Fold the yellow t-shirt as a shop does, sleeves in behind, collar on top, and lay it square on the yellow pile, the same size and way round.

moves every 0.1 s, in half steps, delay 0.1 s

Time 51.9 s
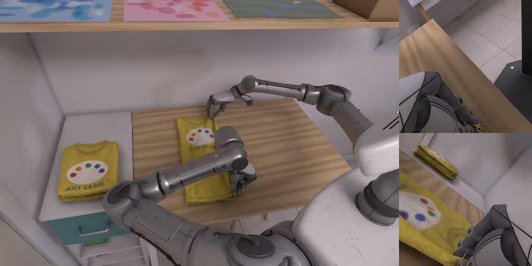C544 R528685472472596498405473484000t517540635i526555635m508555637r489552631e641628438 L548684369478597488404477487000t517459635i525444636m505445635r489449632e462652331

Rt504534484 Lt504467485
Rt504534484 L500498497t504467485
Rt504534485 Lt504467485
Rt504534485 Lt504467485
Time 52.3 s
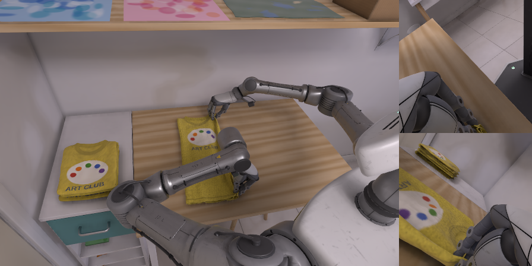C544 R530686472473596498405473484000t517540635i526555635m508555637r489552631e642628438 L549686369478597488404477487000t517459635i525444636m505445635r489449632e464654332

Rt504534484 Lt504467485
Rt504534484 L498498496t504467485
R497498498t504534484 Lt504467485
Rt504534485 Lt504467485
Rt504534485 Lt504467485
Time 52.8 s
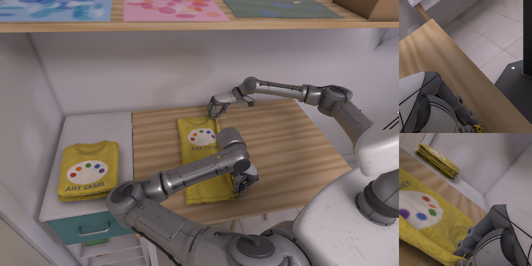C544 R529686472473596498405473484000t517540635i526555635m508555637r489552631e641628438 L549685369478597488404477487000t517459635i525444636m505445635r489449632e463654331

Rt504534484 Lt504467485
Rt504534484 Lt504467485
Rt504534484 Lt504467485
Rt504534485 Lt504467485
Rt504534485 Lt504467485
Rt504534484 Lt504467485
Rt504534484 Lt504467485
Rt504534484 Lt504467485
Rt504534485 Lt504467485
Rt504534485 Lt504467485
Rt504534484 Lt504467485
Rt504534484 Lt504467485
Rt504534484 Lt504467485
Rt504534485 Lt504467485
Rt504534485 Lt504467485
Rt504534484 Lt504467485
Rt504534484 Lt504467485
Rt504533485i495485493 Lt504469485i495520491m501509495r500499500
R504496498t501518493i497497498m499500498r500510502 L502498497t501484493i498507497m501498499r500491501
R508496499t498492499i501519502m499517500r500523502 L506498499t497511500i500484501m501482501r500471503
R511498498t496474500i502533502m500527500r500534500 L508500499t496526500i500474500m500472501r500468501
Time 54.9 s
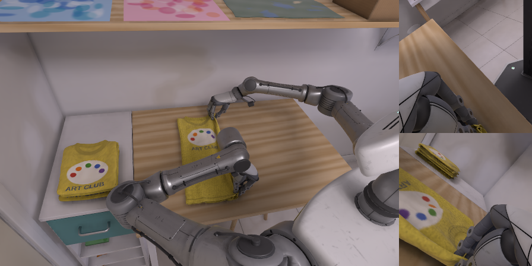C544 R530686473473596498405473484000t517541634i525557636m508557636r489557632e641628438 L549685369478597488404477487000t517458634i525443636m507443635r489444632e463654332

R511500498t495468500i500527500m499530499r500524499 L508502499t495532500i500471499m500475500r500473498
R511500498t497479500i498518498m499518499r500512498 L508500499t497521499i499483498
R511498498t499493499i498506498m499508499r500506499 L508498499t499508499i499490499m500491499
R513498500 L508498499t500501500i500496500
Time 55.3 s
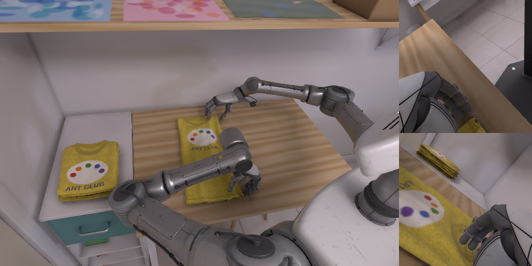C544 R532686473473596498405473484058t512513634i525587636m507588636r489585632e644628437 L551686369478597488404477487055t512487634i525415635m507416635r489412631e465654333

R513498500 L508498499m500497500
R511496498 L508498499
R511494498i500499500 L508496499
R510492500 L507494500
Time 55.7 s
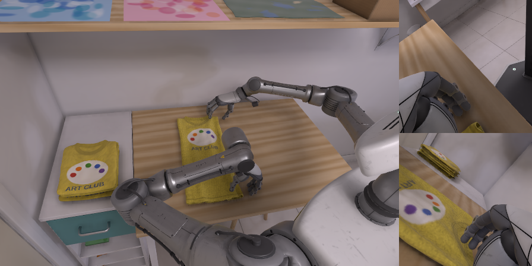C544 R534686473473596498405473484059t512513634i525589635m506588636r489589631e646628437 L553686369478597488404477487059t512487634i525412636m507412635r489411631e466654334

R508490499 L507490500
R507484498 L506486499
R505476496 L504478498
R504462498 L502464497
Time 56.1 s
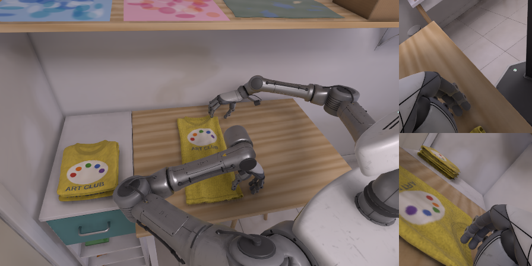C544 R536684473473596498405473484059t512513634i525588635m506588636r489589631e647627437 L554684370478597488404477487059t512487634i525412636m507412635r489411631e467653336

R504454495500502500500e502472504 L497454500503498500500
R506452485498508499500 L482452511506488499500
R513454472495516496500 L464456521508476496500
R517456465495520496500 L452458524509470494500
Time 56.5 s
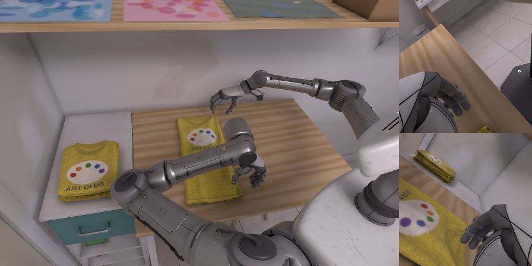C544 R538675472473596498404473488059t512513634i525588635m506588636r489589631e650622437 L552675372479597489404478481059t512487634i525412636m507412635r489411631e465648338

R517458465495522496500 L445460523509468494500
R517460465495520496500 L441460525508468496500
R515462466495520496500 L435464526508470496500
R515466466495520496500 L432466524508470496500
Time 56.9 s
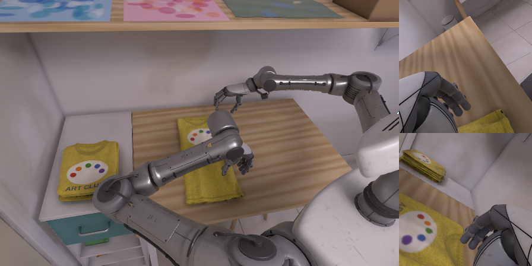C544 R541667465475597499403476503059t512513634i525588635m506588636r489589631e658611436 L541667377485599491410483459059t512487634i525412636m507412635r489411631e458644330

R517466465495522496500 L427468523509470494500
R517470465495522496500 L427470523509470494500
R517472465495520496500 L425472523508470496500e474498448
R515476466495520496500 L423476522506470495500
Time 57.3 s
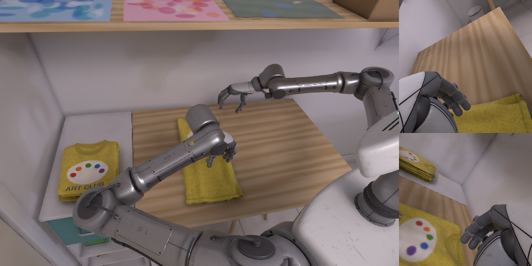C544 R545661459478598499404478519059t512513634i525588635m506588636r489589631e664605434 L527661382491599495421490440059t512487634i525412636m507412635r489411631e451641319

R515478466495522496500 L420480522506468495500
R515482466495522496500 L419484521506468495500
R517486465495520496500 L416486521506470495500
R518492466496520495500 L414490520505470494500
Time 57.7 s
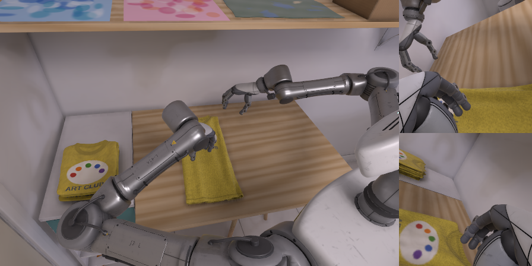C544 R548657453480598500408482534059t512513634i525588635m506588636r489589631e669604432 L511657388496600498436496423059t512487634i525412636m507412635r489411631e446640308

R516494469498518496500e510500497 L421494518505472494500
R510496480498512499500e501496498 L452496511504482498500
L483498502
R501498498
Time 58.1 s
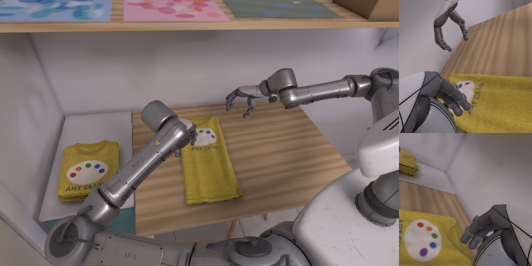C544 R551656448482598500412484544059t512513634i525588635m506588636r489589631e671604431 L498656391500600500449500414059t512487634i525412636m507412635r489411631e444640300

hold
hold
R499500494500502500500 L500500500500498500500
R494508478496510499500t500499500i500502500m500501500r500502500 L501506518502488501500t500501500i500499500m500498500r500498500
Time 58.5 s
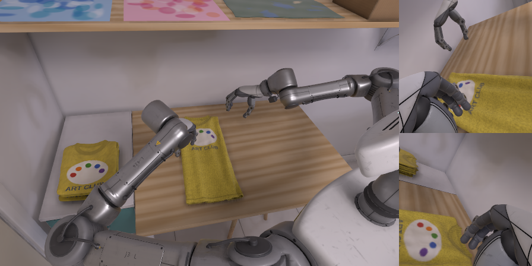C544 R551656448482598500412484544059t512513634i525588635m506588636r489589631e671604431 L498656391500600500449500414059t512487634i525412636m507412635r489411631e444640300

R489516459492522501500 L503514540504476505500
R485522451490528503500m500501500 L504520551504470508500
R485524451490530503500 L505522549504468508500i500499500
R485526454490528503500 L506524545505468506500
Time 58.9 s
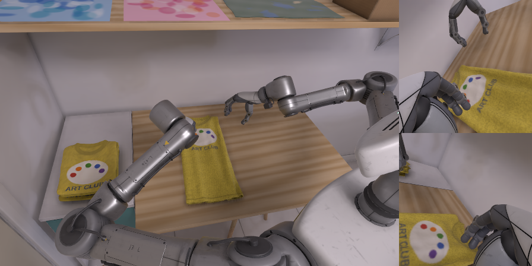C544 R548660440481598497420486558061t512512634i525590635m506589635r489590631e669609432 L498659399496600501463500407061t512488634i525411636m507410635r489409631e446642306

R483526457490528503500 L506526542505470506500
R483528459490528503500 L507526538505470506500
R483528462492528501500 L508528536504470508500
R482530464492526501500 L509530534504472508500
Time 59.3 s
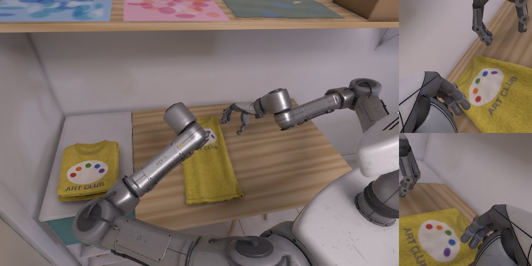C544 R545665432478597495433489574061t512512634i525590635m506589635r489590631e662617435 L498665408492600502484501401062t512488634i525410636m507410635r489409631e451647314

R481530465492524501500 L510532533502474507500
R483532469492522501500 L509534527504474505500
R488532473493522502500e458532503 L509536522504476505500
R489532479493522502500e466534502 L508534513504478505500
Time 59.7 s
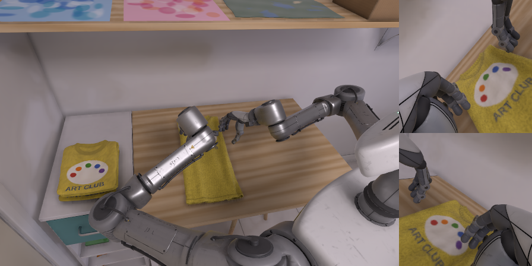C544 R541672426476597492447493585061t512512634i525590635m506589635r489590631e653626436 L500671415487599502503502400062t512488634i525410636m507410635r489409631e456652321

R491530486494520501500 L507532508504480505500
R493530490494514501500 L506532502502484504500
R495530494 L504530498
R498530496500502500500 L504528498
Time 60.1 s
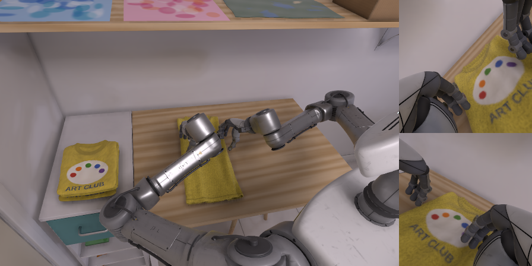C544 R539679423474596491458497591061t512512634i525590635m506589635r489590631e647633436 L501679416484599501516504401062t512488634i525410636m507410635r489409631e461658324

R498526496 L501524498502500501500
R498516496 L501516498
R500504497
hold
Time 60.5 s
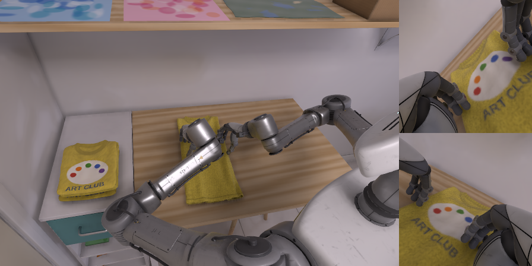C544 R539683423474596492458496591061t512512634i525590635m506589635r489590631e646637435 L501683416484599502516505401062t512488634i525410636m507410635r489409631e462661323

hold
R497510498 L498510499
R494522498 L497522498
R494526498 L495526496
R495522496 L497522498
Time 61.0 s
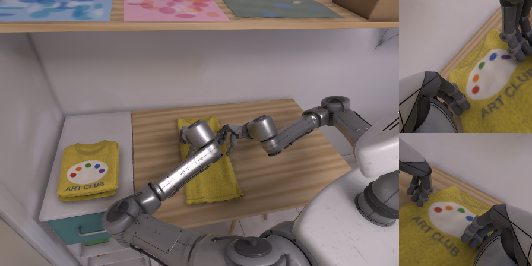C544 R538685423474596492458496591061t512512634i525590635m506589635r489590631e646639435 L501685416484599502516504401062t512488634i525410636m507410635r489409631e462662322

R495516496e496508499 L497516498
R497510498e493502500 L498510499
R498504499 L498506499
R500504497 L500504497
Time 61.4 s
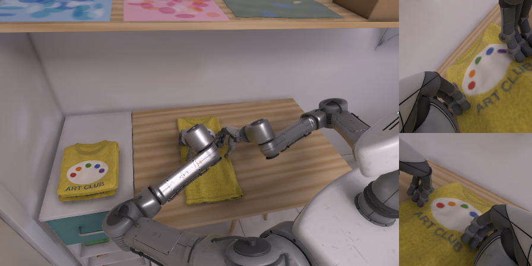C544 R537689423474596492458496591061t512512634i525590635m506589635r489590631e645641435 L500689416484599502516505401062t512488634i525410636m507410635r489409631e462664321

Rm500501500
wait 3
Rt500499501
Rm500501500
hold
Lt500501500
Rt500499500m500501500
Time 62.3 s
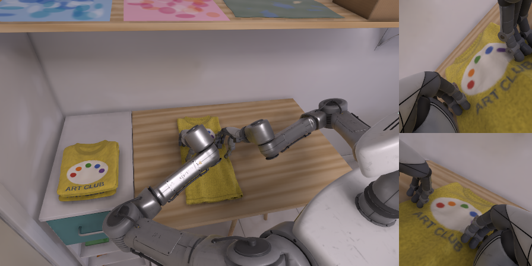C544 R537689423474596492458496591061t512512635i525590635m506590635r489590631e644641435 L500690416484599502516505401062t512488634i525410636m507410635r489409631e463664320

hold
Li499501499
R500504500t500500499i500497500m500498500r500498500 L500502500t500498500i500502500m500503500r500502500
R499504502t501503499i500495500m500495500r500495500 L500502503t501495500i500505500m500505500r500505500
R498506503t501504500i500495500r500495500 L499504504i500505500m500505500
R499504504t501505500i500495500m500495500r500495500 L499504504i500505500m500505500r500505500
R499504504t501505500i500495500m500496500r500495500 L499502504t501496500i500505500m500505500r500505500
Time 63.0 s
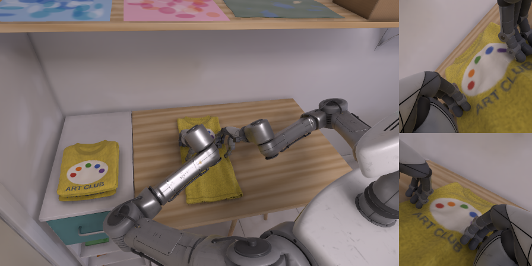C544 R537689423474596492458496591056t513513634i525586635m507586635r489587631e644641435 L500690417484599502516504401056t513486634i525414635m507414635r489413631e463664321

R499504504i500495500m500496500r500495500 L498502506i500505500m500505500r500505500
R499504504t501504500i500495500m500496500r500495500 L500502507t501495500i500505500m500505500r500505500
R499504504t501504500i500495500m500496500r500495500 L500502507i500505500m500505500r500505500
R500504507t501504500i500495500m500496500 L499502504t501495500i500505500m500505500r500505500
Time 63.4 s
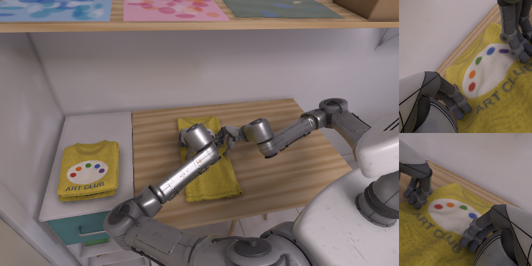C544 R536689424474596492458496591047t513517634i525580635m507582635r489583631e645641435 L500690418484599502516504401049t513484634i525418635m507420635r489419631e463664322

R500504507t501504500i500495500m500496500r499496500 L499502504t501495500i500505500m500505500r500505500
R501504506t501504500i500495500m500496500r499496500 L500502507t501495500i500505500m500505500r500505500
R499504504t501504500i500495500m500496501r499496501 L500502507t501495500i500505500m500505500r500505500
R501504506t501504500i500495500m500496501r500496501 L498502506t501495500i500505500m500505500r500505500
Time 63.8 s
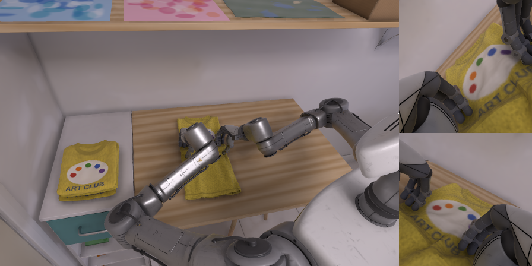C544 R536689426474596492458496591038t514521634i525573635m507576635r489578631e645640435 L500690419484599502516505401039t514480634i525424635m507426635r489426631e463663322

R501504506t501504500i500495500m500496500r500496501 L499502504t501495500i500505500m500505500r500505500
R501504506t501504500i500495500m500495500r500495500 L499502504t501494500i500505500m500505500r500505500
R499504504t501504500i500495500m500495500r500495500 L501504506t501494500i500505500m500505500r500505500
R501504506t501504500i500495500r499495500 L500504507t501494500i500505500m500505500r500505500
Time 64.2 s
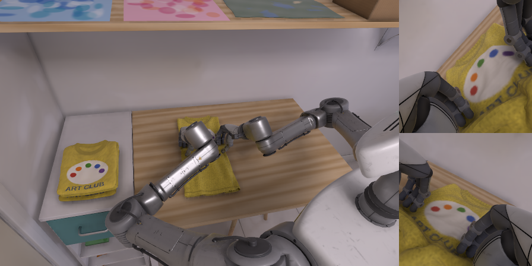C544 R536689427474596492458496591028t514525634i525567635m507571635r489572631e645640435 L499690421484599502516505401029t514476634i525429636m507432636r489432631e464663323

R501504506t501504500i500495500m500496500r499496500 L498502506t501494500i500505500m500506500r500505500
R501504506t501504500i500495500m500496500r500496500 L499504504t501494500i500505500m500506500r500505500
R499504504t501505501i500495500m500496501r500496501 L499504504t501494500i500505500m500506500r500505500
R499504504i500494500m500496501r500497501 L499504504t501494500i500506500m500506500r500505500
